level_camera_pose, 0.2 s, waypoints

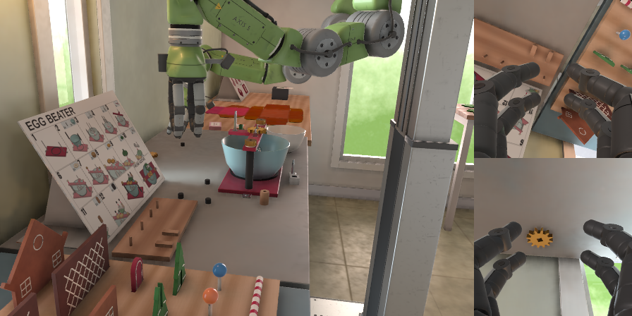R -195 339 1351, -35 94 1, -1 0 -100, 62, tips 18 -39 146, 18 39 146, -18 39 146, -18 -39 146. L -91 183 752, 0 100 0, 26 0 -97, 27, tips 19 21 147, 18 -21 147, -18 -21 147, -18 21 147. Base. Camera 1269, 1 31 95, 100 -3 0
R451585588465594501499500400062t500500500i500500500m500500500r500500500 L477546438500600500526500403027t500500500i500500500m500500500r500500500 B500500500

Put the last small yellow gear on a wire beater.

Rt500501500 Lm500499500 B543495499
